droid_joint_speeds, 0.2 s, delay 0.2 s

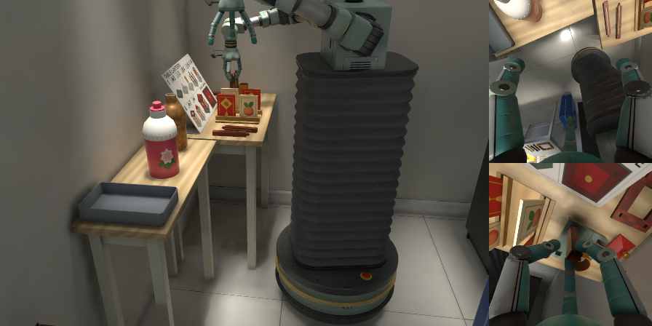R joints 81 71 -93 80 -119 93 -94, 464 -544 903, 1 -1 -100, -25 -97 0, 25, tips 0 -27 147, 16 7 149, -16 8 149. L joints 118 22 -89 96 -105 121 -56, 448 68 1202, 0 0 -100, 0 -100 0, 142, tips 0 82 147, 71 -41 147, -71 -41 147. Torso joints 401. Base. Camera 435 1537 1465, -1 -89 -45, -100 2 -2

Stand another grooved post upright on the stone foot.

[0.00, 0.00, 0.00, -0.01, 0.00, -0.01, 0.00, 0.82, 0.000, 0.000, 0.000, 0.035, 0.007, 0.012, -0.036, 0.007, 0.011, 0.00, 0.00, 0.00, -0.01, 0.00, 0.00, 0.00, 0.00, 0.000, 0.000, 0.000, 0.000, 0.000, 0.000, 0.000, 0.000, 0.000, 0.000, 0.000, 0.000, 0.00]
